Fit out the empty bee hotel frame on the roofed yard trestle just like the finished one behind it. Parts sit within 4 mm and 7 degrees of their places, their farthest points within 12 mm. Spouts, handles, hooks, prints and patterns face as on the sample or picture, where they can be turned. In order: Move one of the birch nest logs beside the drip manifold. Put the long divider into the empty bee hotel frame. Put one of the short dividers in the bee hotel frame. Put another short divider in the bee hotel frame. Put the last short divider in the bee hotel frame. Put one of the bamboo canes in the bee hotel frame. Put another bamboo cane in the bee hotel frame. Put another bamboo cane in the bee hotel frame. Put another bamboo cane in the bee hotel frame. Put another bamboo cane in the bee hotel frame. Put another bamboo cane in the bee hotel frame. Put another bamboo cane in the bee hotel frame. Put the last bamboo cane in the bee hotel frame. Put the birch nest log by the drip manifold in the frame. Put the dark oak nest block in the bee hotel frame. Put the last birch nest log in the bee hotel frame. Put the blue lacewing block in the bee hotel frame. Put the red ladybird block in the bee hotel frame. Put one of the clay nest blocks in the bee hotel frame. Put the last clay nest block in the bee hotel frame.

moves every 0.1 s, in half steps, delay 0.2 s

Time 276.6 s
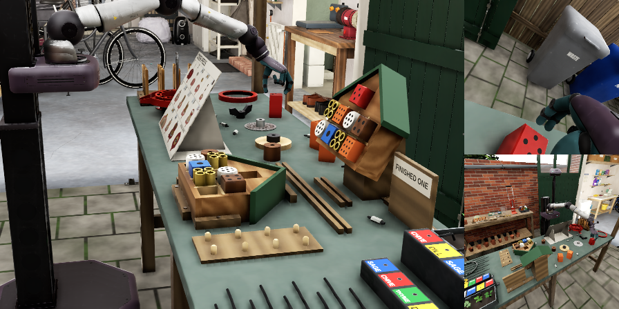C518 R545615804500600500600500493058t515509625i523582625m506582625r490540566l479539559e445531762

Rt500504500i500495500m500495500
Rt500504500i500495500m501495500
Rt500504500i500495500m501495500
Rt501507499i500497499m500497499
Rt501516498i500494499m499495498r500500497l501500498
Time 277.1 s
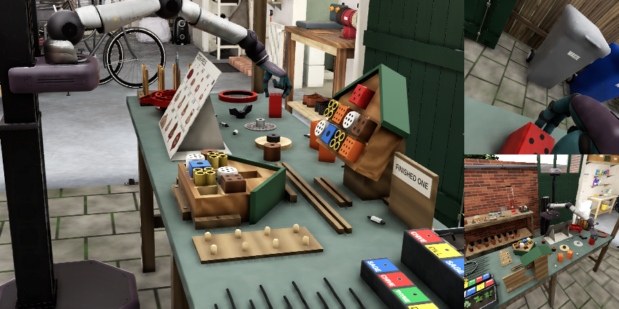C518 R545618804501600500600499493046t515514625i523575626m506575625r490540566l479539559e445533762

Rt502523496i499491498m499491497
Rr500500497l501500497
Rt502523496i499488498m500488497r500500497l501500497
R497488499r500500497
R497474499r500500497l500500498
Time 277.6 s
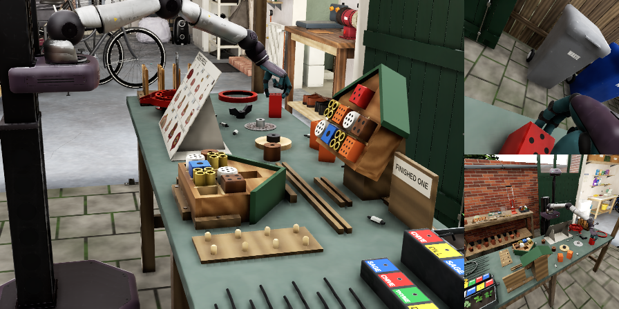C518 R545618804500600500600500493043t515516624i523574625m506574625r490540563l479539557e445533762

R499446498r500500497l500500498
R499422496
R499398496t501523495r500501498l500501498
R497388497
R497388497
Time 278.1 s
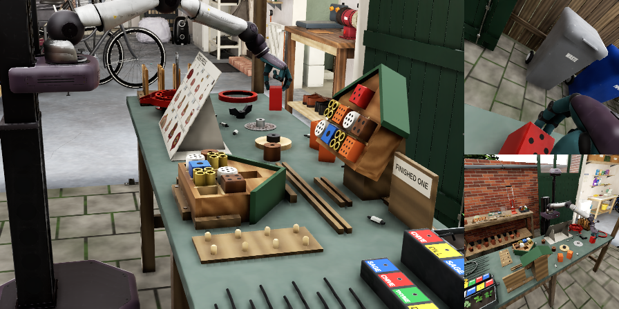C518 R545609804500600500600500493043t515516625i524574625m506574625r490540559l479539553e445528762

R497400497r499501499l500501499
R499424496
R499448498e502492489
R499472496r500501499l500501499e507500491
Re505502496
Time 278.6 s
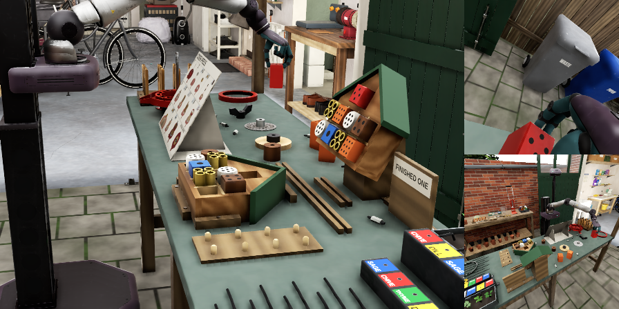C518 R545588804501600500600499493043t515516624i524574625m506574625r490541557l478541552e442518759

hold
hold
hold
B500499500
B500494500
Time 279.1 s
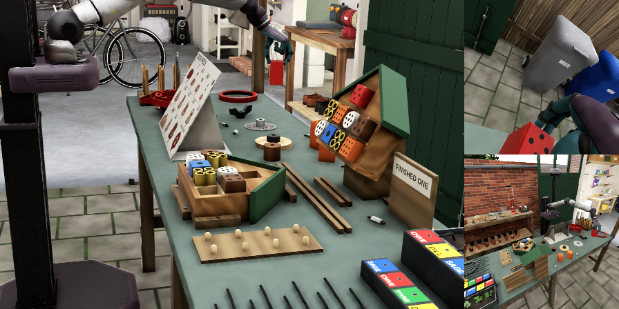C518 R545586804500600500600500493043t515516624i524574625m506574625r490542556l478542551e442517758

B500485500
B500474500
B500463500
B500453500
B500445500
